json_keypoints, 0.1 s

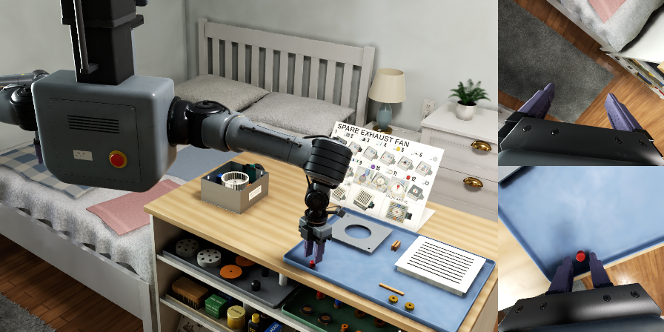R 172 -540 43, 0 -1 -100, -64 -76 0, 32. L 331 401 181, 1 0 -100, 0 -100 0, 94. Base. Camera -1196 -618 1004, 88 18 -44, 21 -98 2
{"right": {"points": [171.9, -539.1, 163.4, 189.0, -519.7, 43.4, 155.3, -559.7, 43.5]}, "left": {"points": [330.0, 400.6, 301.3, 330.7, 343.7, 181.3, 331.0, 457.7, 181.3]}, "base": [0.0, 0.0, 0.000]}

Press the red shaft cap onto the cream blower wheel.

{"right": {"points": [173.0, -538.8, 149.4, 190.2, -519.5, 29.4, 156.5, -559.5, 29.5]}, "left": {"points": [330.4, 400.8, 301.3, 331.1, 343.8, 181.3, 331.4, 457.8, 181.3]}, "base": [0.1, -0.2, 0.000]}
